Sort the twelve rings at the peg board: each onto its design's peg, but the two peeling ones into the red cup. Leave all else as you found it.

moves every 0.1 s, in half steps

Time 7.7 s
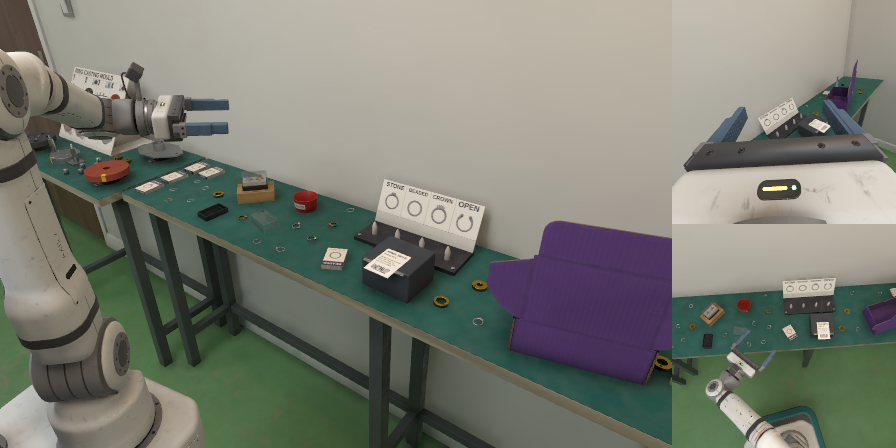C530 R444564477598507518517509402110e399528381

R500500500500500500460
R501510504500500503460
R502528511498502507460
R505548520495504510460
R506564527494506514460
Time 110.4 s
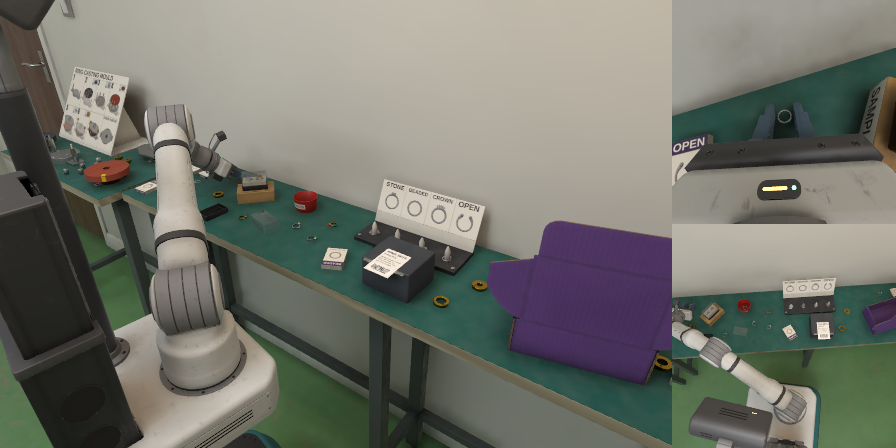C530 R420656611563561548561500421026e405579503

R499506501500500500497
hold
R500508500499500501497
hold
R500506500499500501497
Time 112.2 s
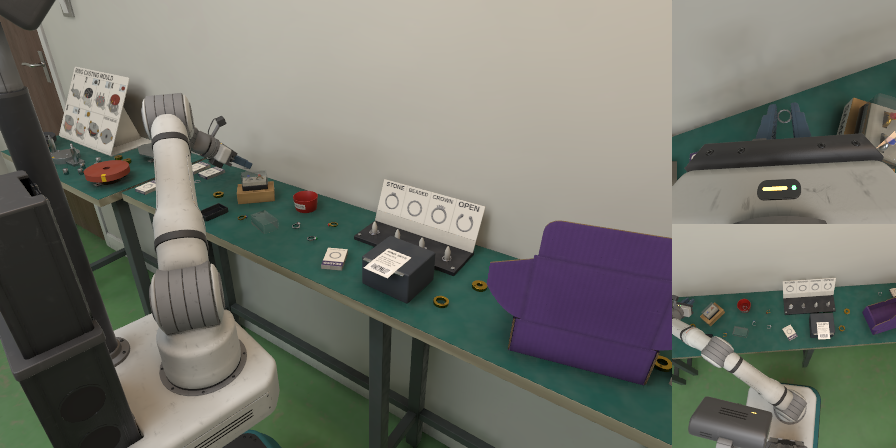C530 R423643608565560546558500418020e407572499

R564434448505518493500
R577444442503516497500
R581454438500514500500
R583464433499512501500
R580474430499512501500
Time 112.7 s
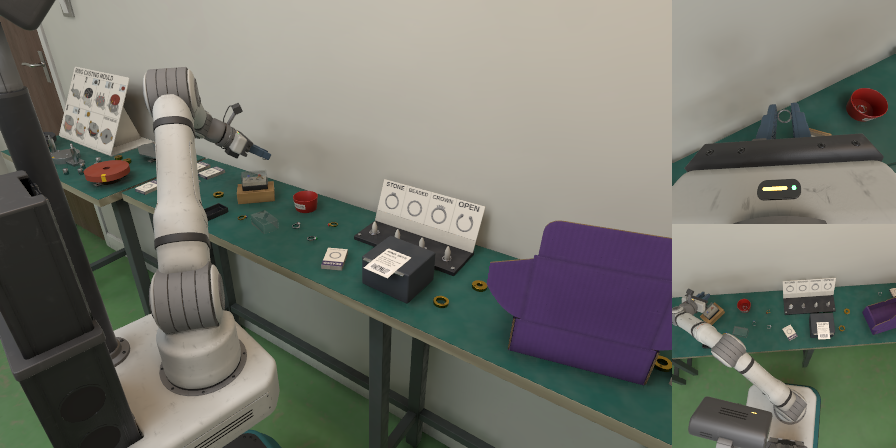C530 R444629590572558538546501411020e415556488

R579482426499512501500
R578490422499512501500
R578494419497512503500
R575498419497512503500
R574500417499512501500
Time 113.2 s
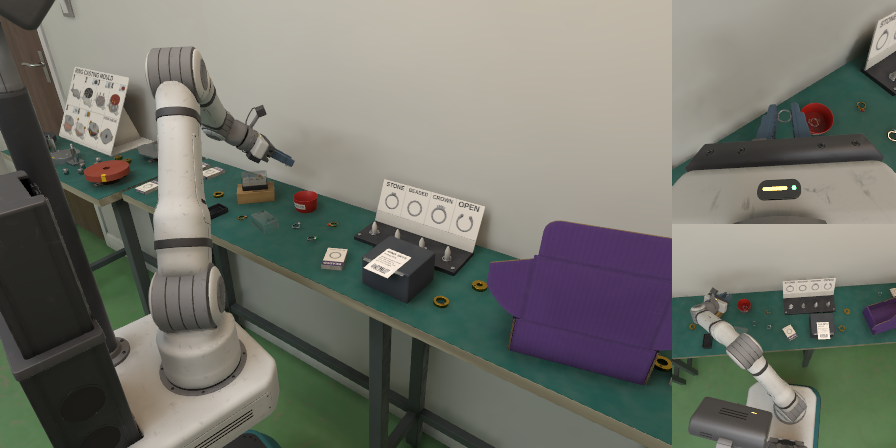C530 R464627569575560529536500407020e424545475

R572502416499512501500
R572502416499512501500
R572504416500514503500
R571506417500512503500
R572504416499512501500
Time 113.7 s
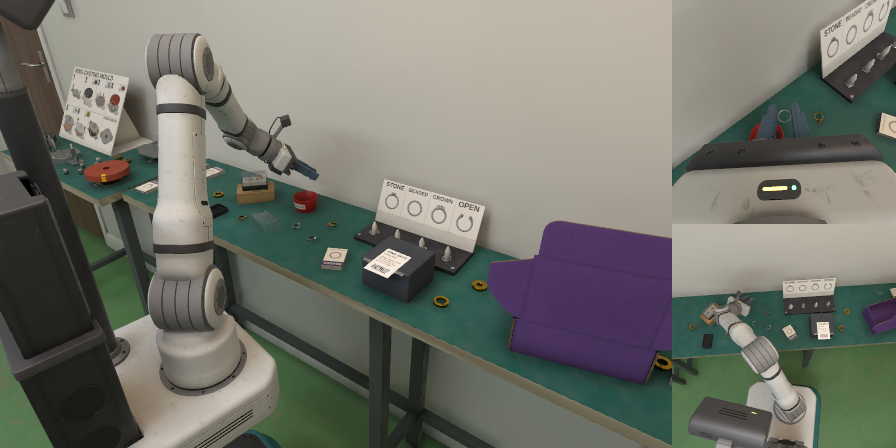C530 R482629546576561521526501404020e431538462

R572504416499512501500
R572506416499512501500
R571508417499512501500
R572508419499512501500
R574510420500512500500
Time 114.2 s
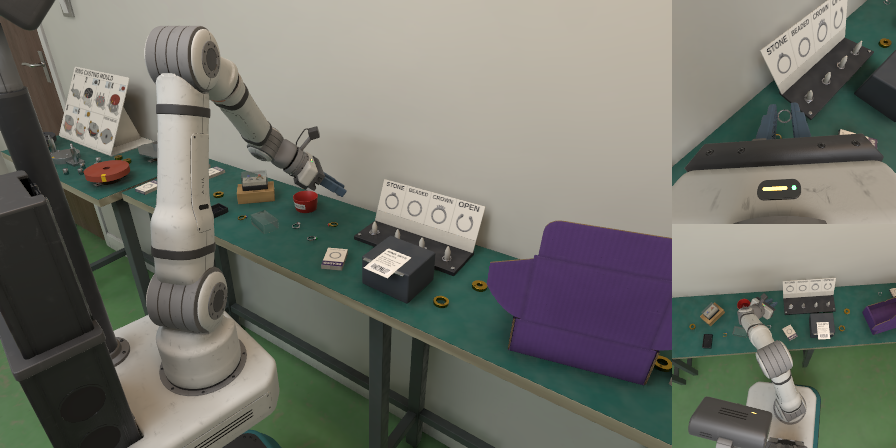C530 R499630526577562514517500401020e436533450

R575510419500512500500
R576512423500512500500
R573516432499510499500
R567520445499508499500
R557524462500506497500
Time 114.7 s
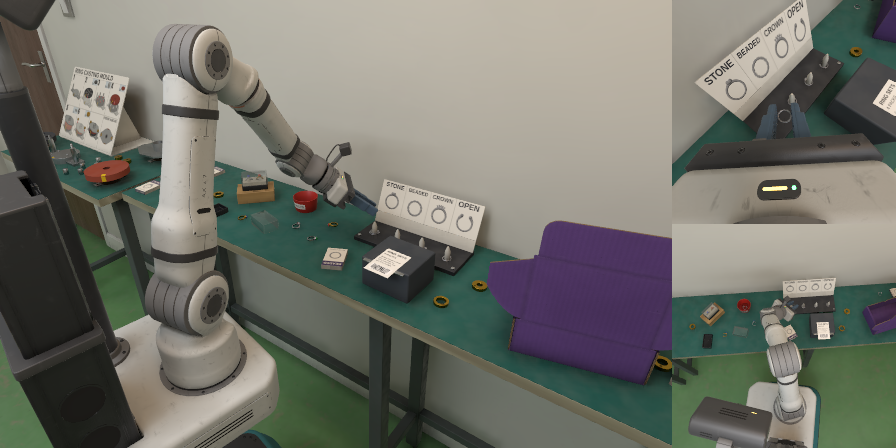C530 R519635506578562506507500400020e442532445

R546524480
R533522492
R517512498
R507506499
hold
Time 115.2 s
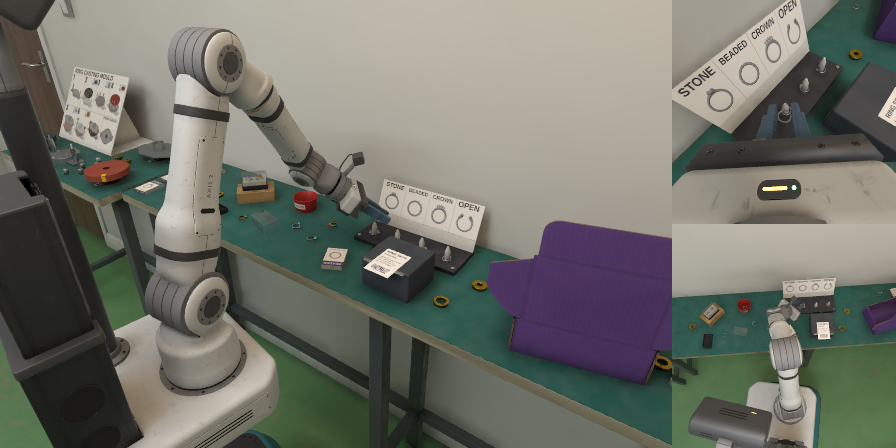C530 R525639504579561505507500400020e446534448

hold
hold
R510500502
R518504502
R525506501
R528508501
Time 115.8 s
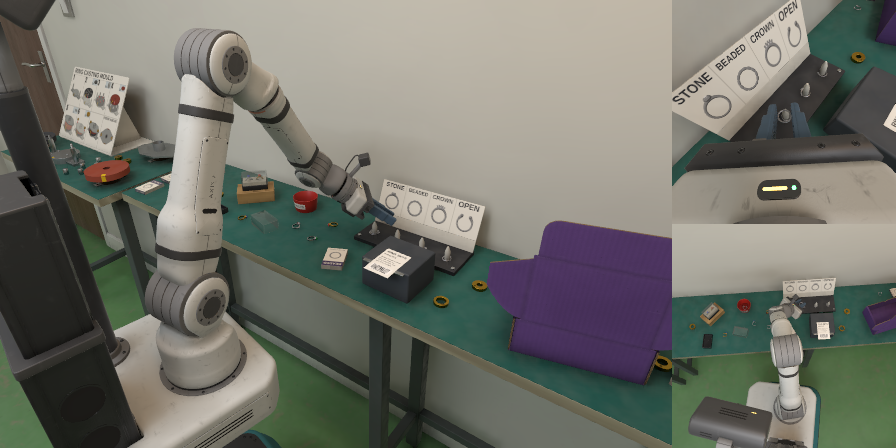C530 R529639504579561505507500400020e448535449

R525510501
R523514501
R514520501
R507526502
R503528500
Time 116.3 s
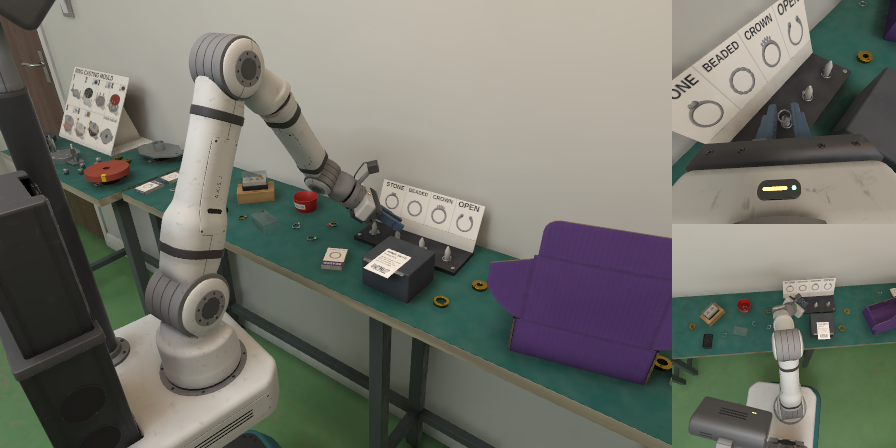C530 R533644505579561505507500400020e453537453

R500528500
R500528500
R500528500
R500522500
R499516499
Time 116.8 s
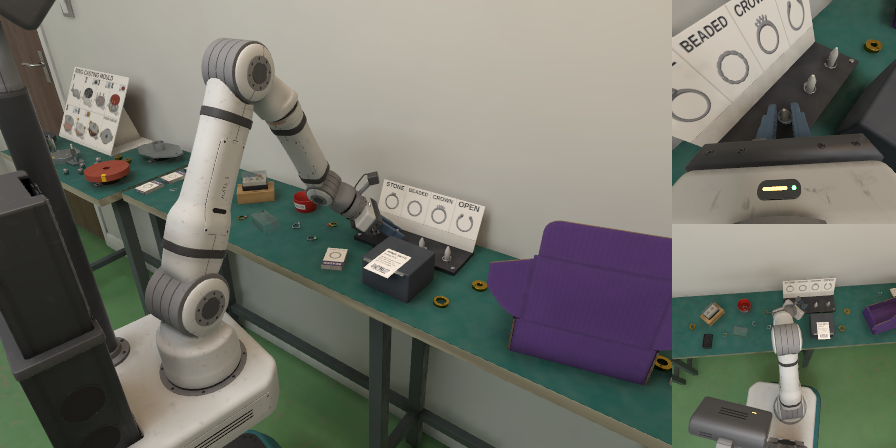C530 R534651505579561505507500400020e456540458

R499508499
hold
R500500500
hold
R500500500499500501518
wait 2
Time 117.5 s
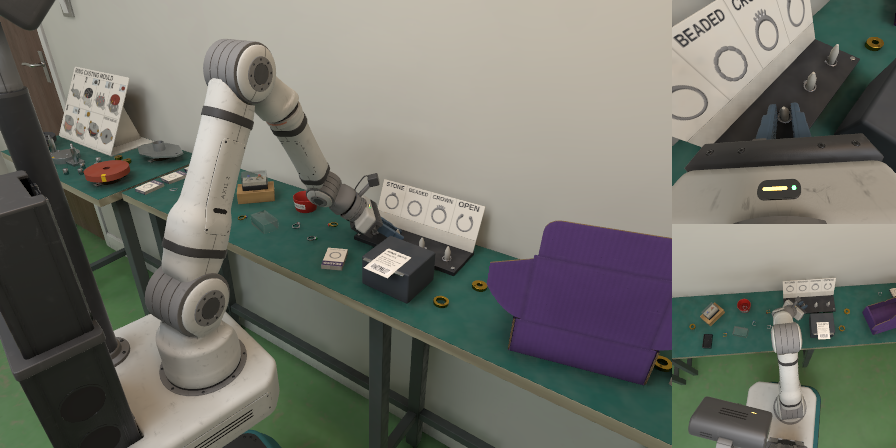C530 R534652505579561505507500400023e456540459

hold
hold
hold
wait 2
R494488500
R489472499
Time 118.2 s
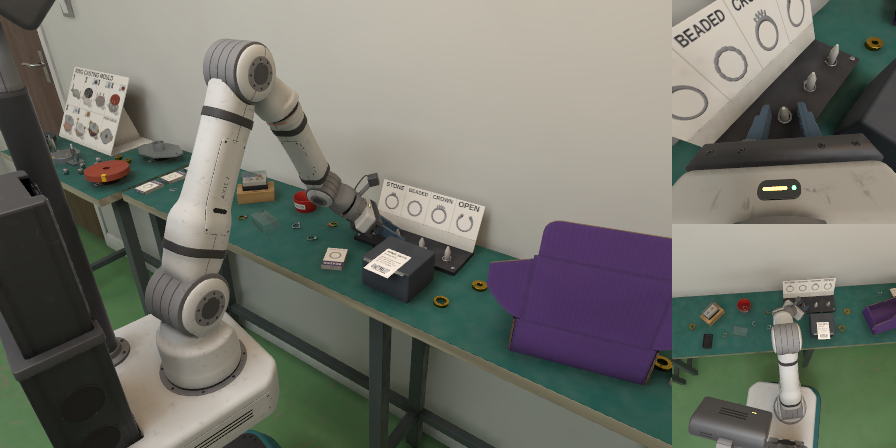C530 R533652505579562505507500400038e456540458

R479456500
R467450505500498500500
R449446519500492500500
R435444532500488500500
R421452544500486500500
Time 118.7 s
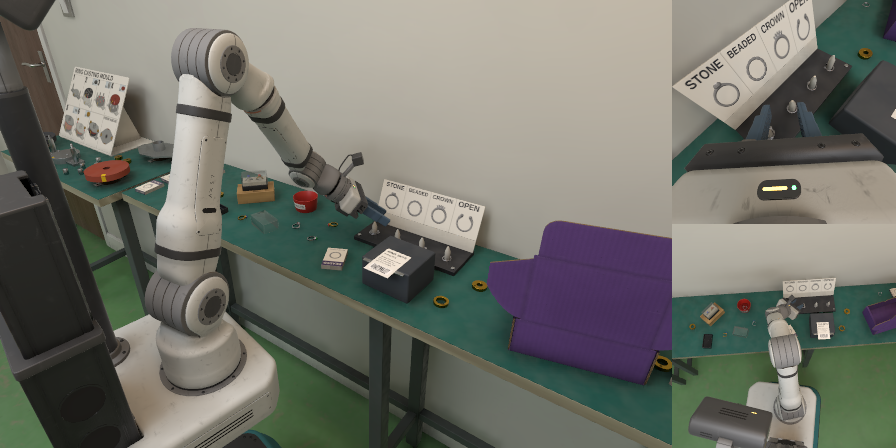C530 R523639508578561509512500401038e446534449

R414464551501482501500
R408474556500480503500
R406480557499480501500
R406488560500480500500
R406490560500480500500
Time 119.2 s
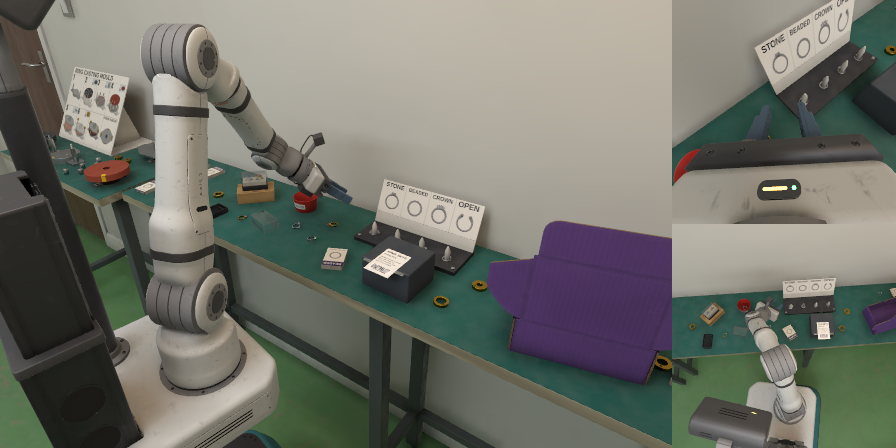C530 R499632523575562522528499404038e436532446

R405492559501480501500
R403494560501480501500
R406494560500478500500
R405494562500478500500
R405496559500480500500
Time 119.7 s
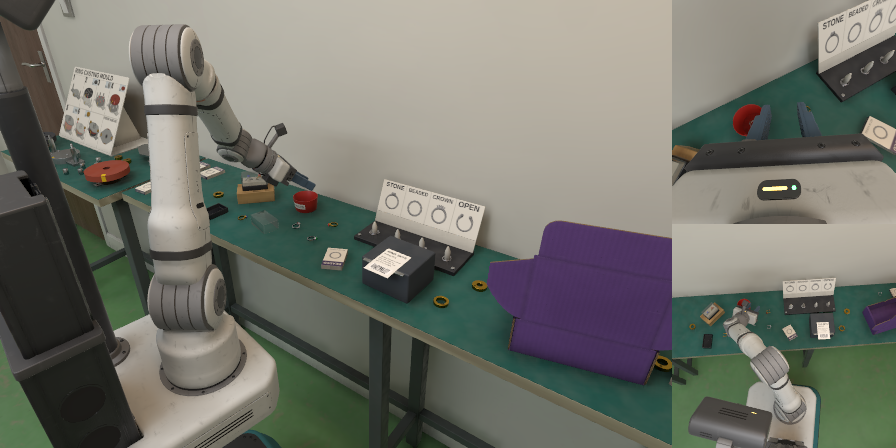C530 R474630540570562535545500411038e430533450

R403496560501480499500
R403496560501478499500
R405496559501478499500
R406496560501480501500
R405498562501480501500
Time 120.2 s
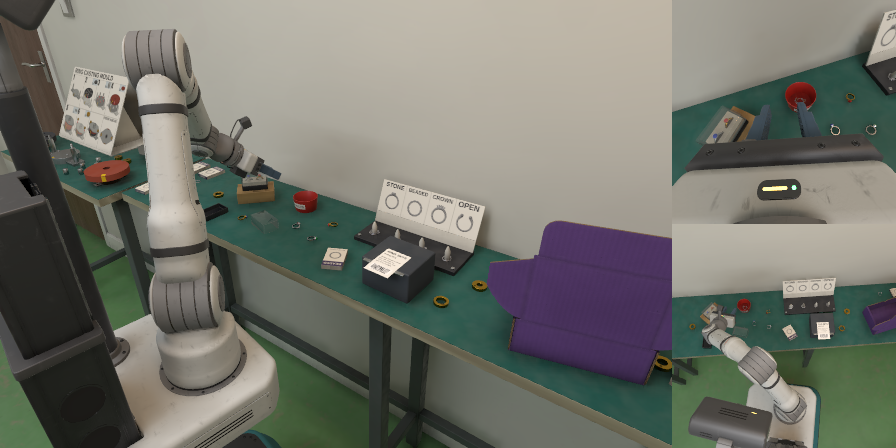C530 R449629556563561548561500421038e423536457

R403498560501478499500
R402500559501478499500
R403502560501480499500
R405502562503480500500
R405506559503480500500
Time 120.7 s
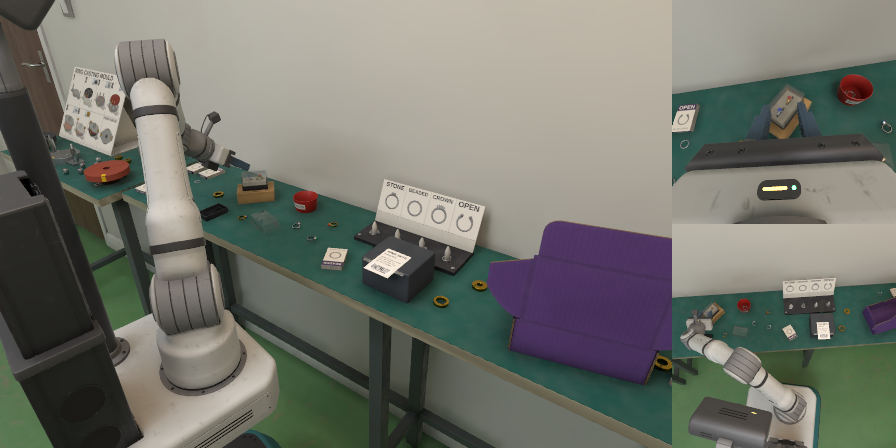C530 R424629573554560559574500433038e414541466

R406510557503478500500
R405516559501478499500
R406520560501480499500
R406524560503480500500
R408526559504480499500
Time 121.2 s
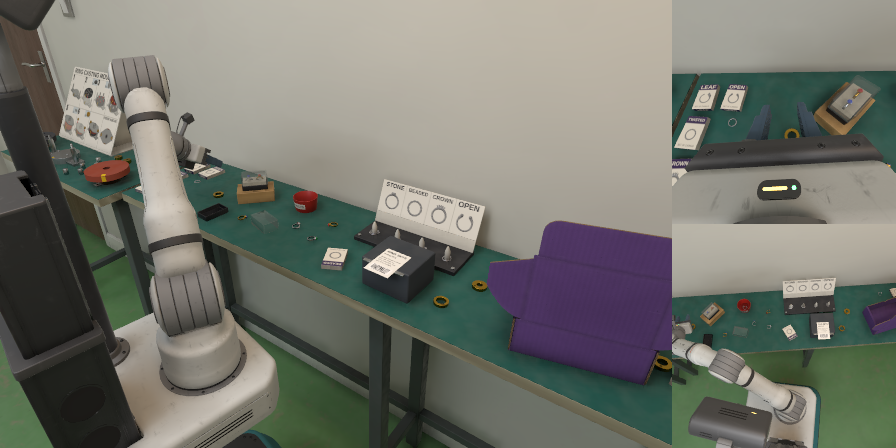C530 R400633590542558569585500448038e405550477

R411528559504480499500
R412532561504480499500
R426536556503482500500
R442540547503486500500
R466538536503492500500
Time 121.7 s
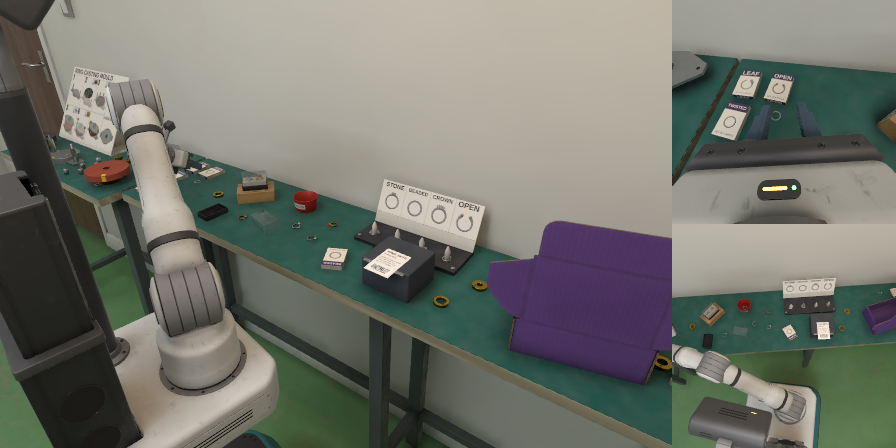C530 R380641604532556576592500461038e395563488

R483536526501494499500
R495526515
R500516508
hold
hold
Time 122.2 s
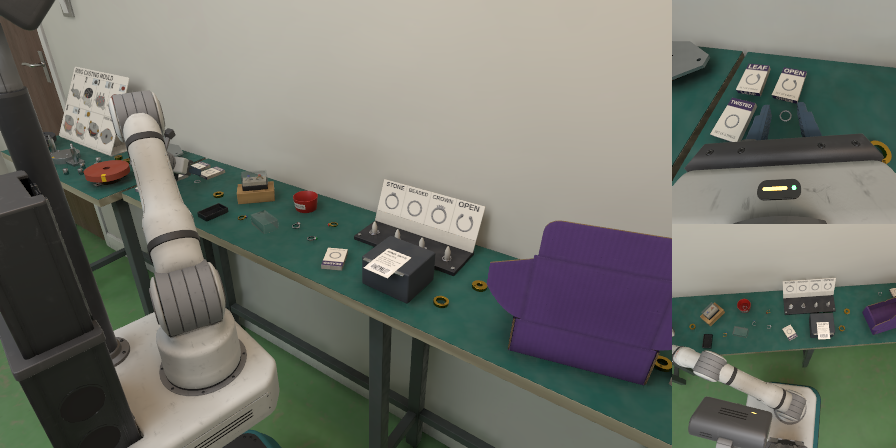C530 R377648609530555578593500464038e394568492

hold
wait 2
R503506506500500500495
R505514512
R506524516
R506526516
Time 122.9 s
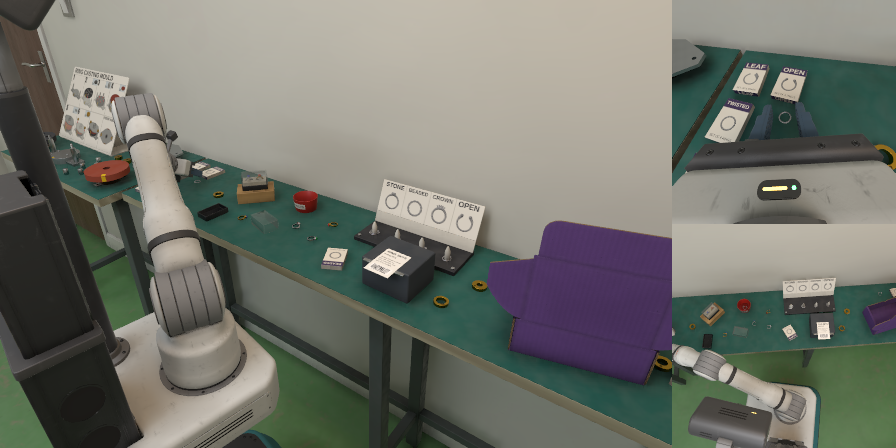C530 R378651611530555578593500464033e394571494

R504526510
R501524504
R500516500
R500512500
R500508500
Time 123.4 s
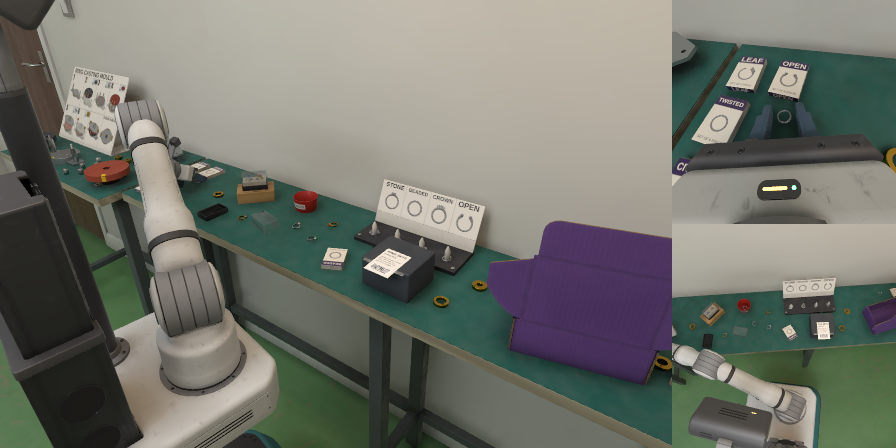C530 R379656612530555578593500464033e393574496

hold
hold
R500508500497500500497
hold
hold
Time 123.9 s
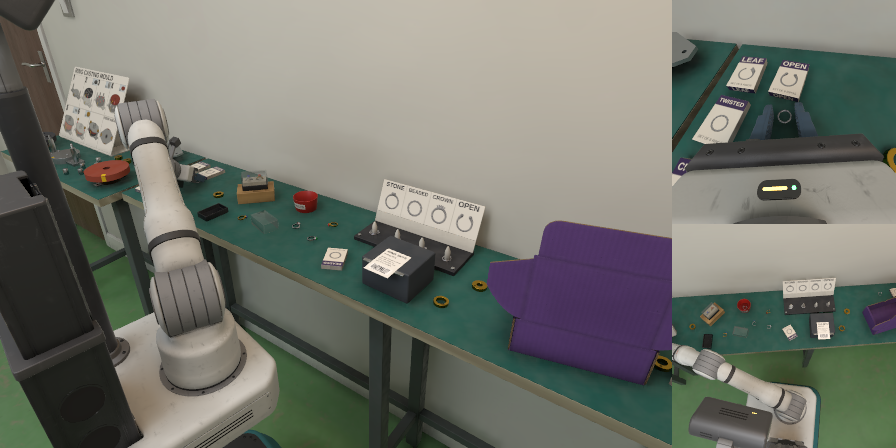C530 R378656612530555578593500464030e393574496

R501508499500500500497
hold
R500508500497500500497
hold
R500508500497500500497
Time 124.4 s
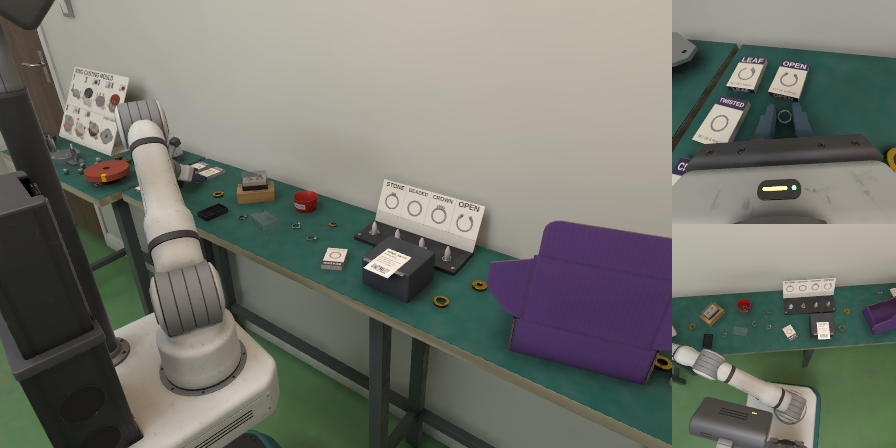C530 R378656612530555578593500464024e393574496

hold
R501508499500500500497
hold
R501508499497500500500
hold
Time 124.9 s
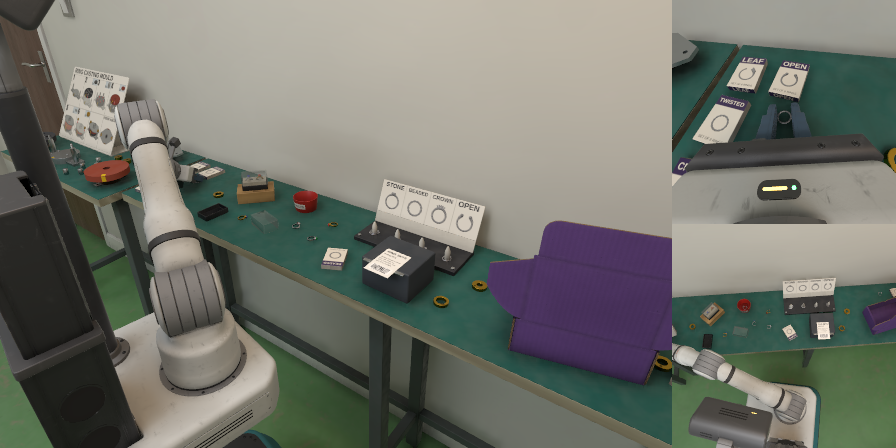C530 R378656612530555578593500464020e393574496

R501508499497500500497
hold
hold
R501500499
R501490499
R504470499
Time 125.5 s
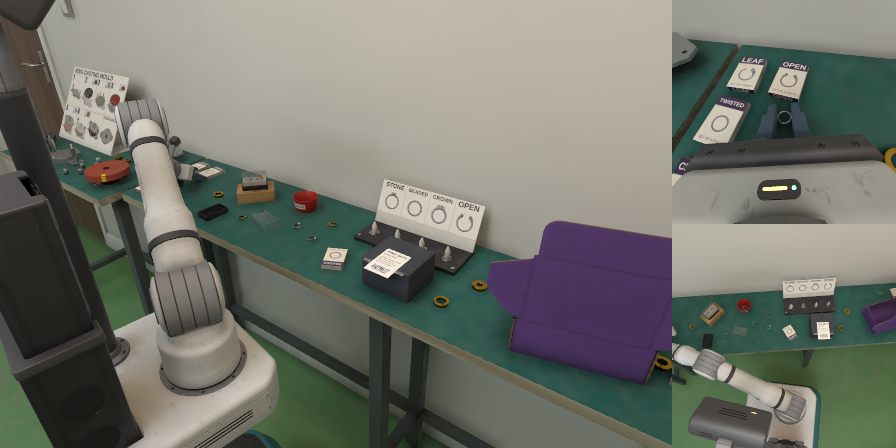C530 R379655612530556578593500464020e394573495

R509452495500502500500
R525442486500506500500
R544440474499510501500
R567442461499516501500
R585448451497520500500
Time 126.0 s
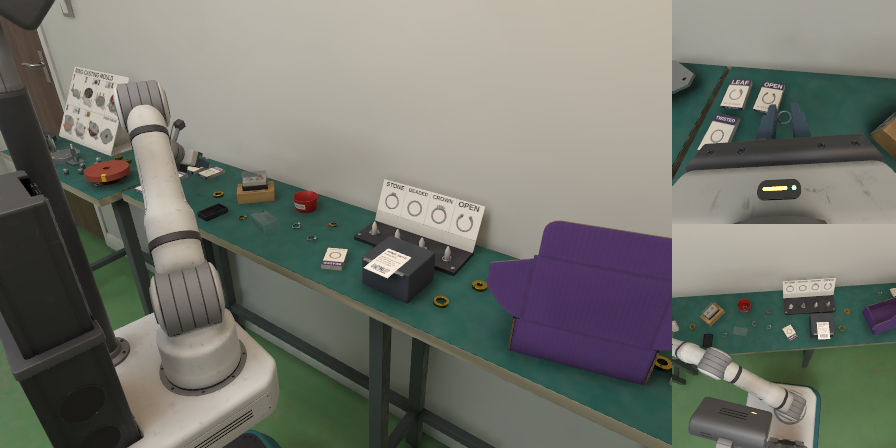C530 R390640605536556574590500456020e399563489

R592456447497520500500
R592460444499520501500
R594464443499522501500
R595466441497522500500
R595472438497522500500
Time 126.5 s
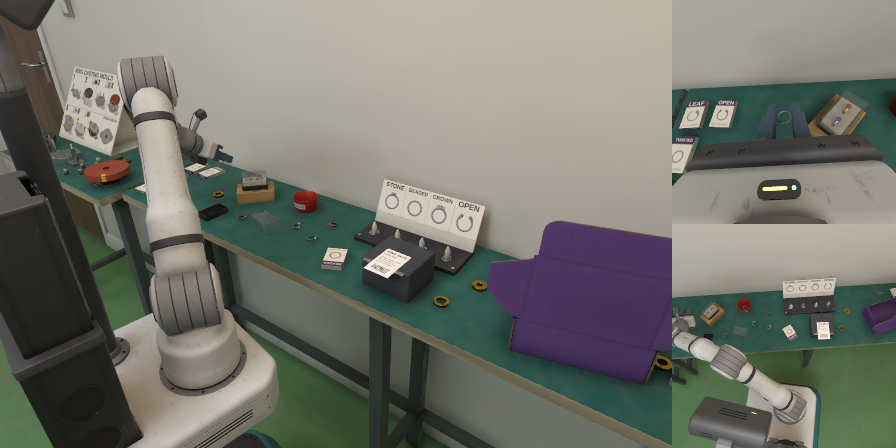C530 R414630590548558566580500441020e409549477

R594478437499522501500
R594484437499522501500
R594488434496522501500
R593492433496522501500
R593494433499522501500
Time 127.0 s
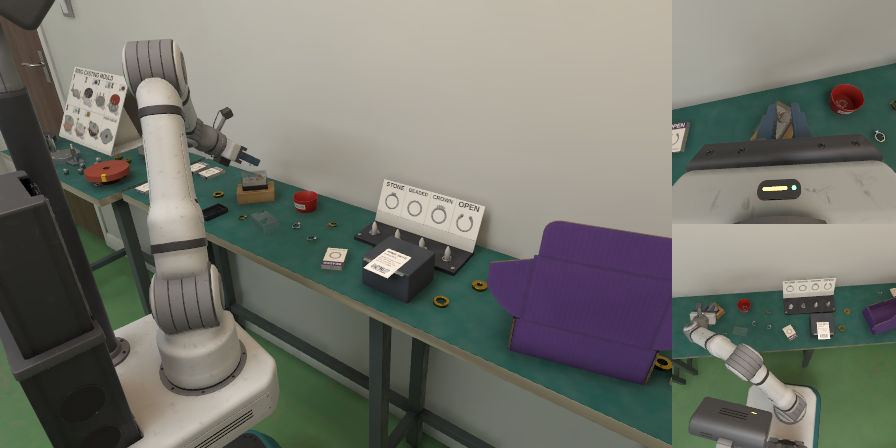C530 R438627572559560554567500426020e418540466

R594498431499522501500
R593502430499522501500
R590504430499522501500
R589504428499522501500
R589504428499522501500
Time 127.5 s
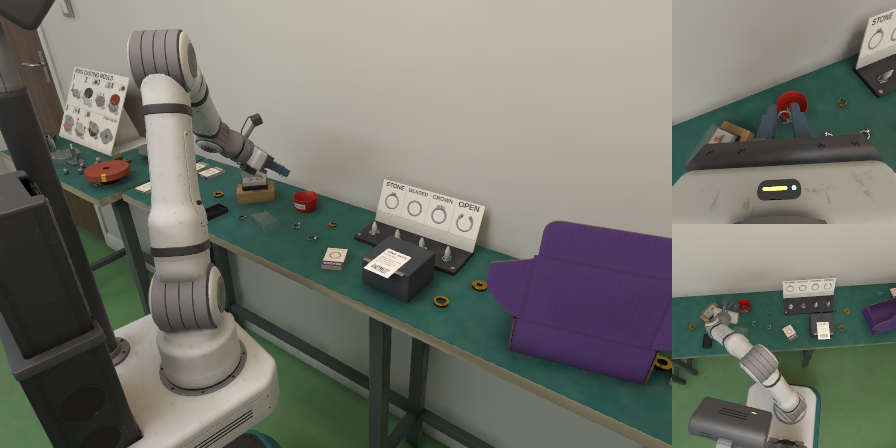C530 R462628552567561541552501414020e426535456

R589506428497522500500
R589508428497522500500
R589510428500522500500
R589510428500522500500
R590510430499522501500
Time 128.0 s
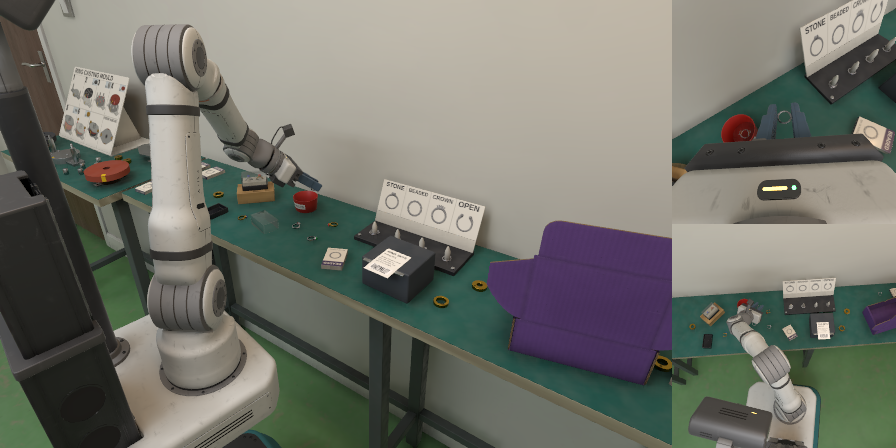C530 R485630533574562527534500406020e432533449

R590512430499522501500
R590514430500520500500
R589514431500520500500
R589516431499520499500
R588516437500520497500
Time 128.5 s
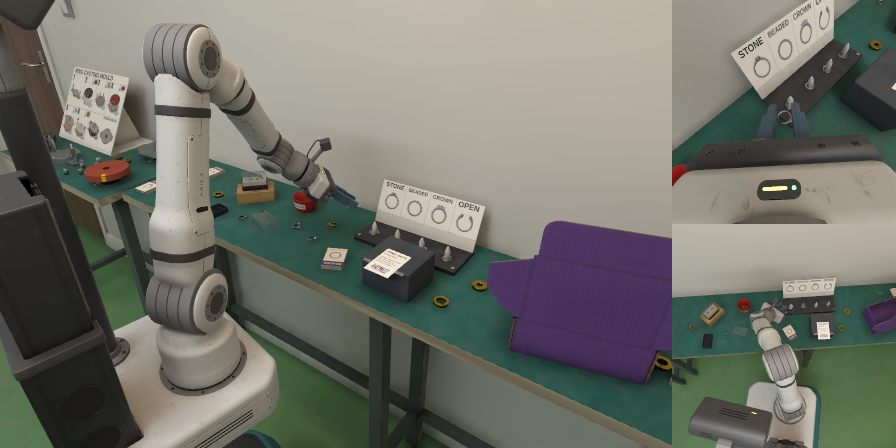C530 R508634514577562513517500401020e438532445

R585520442500518497500
R575522454499514499500
R563526468499510499500
R549524483501506499500
R534520493501504499500
